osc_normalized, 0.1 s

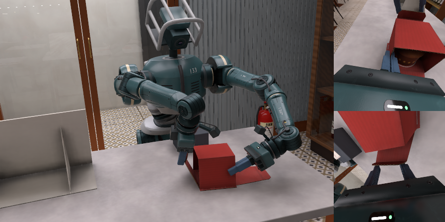R 536 -129 102, -44 -6 -90, 87 -26 -41, 54. L 614 13 54, -9 -90 -42, -98 16 -13, 1. Base. Camera 1455 -385 571, -92 22 -32, 25 97 -6

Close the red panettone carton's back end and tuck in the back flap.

[-0.001, 0.020, 0.000, -0.065, -0.079, -0.085, 0.02, 0.000, 0.000, 0.000, 0.000, 0.000, 0.000, 1.00, 0.000, 0.000, 0.000]
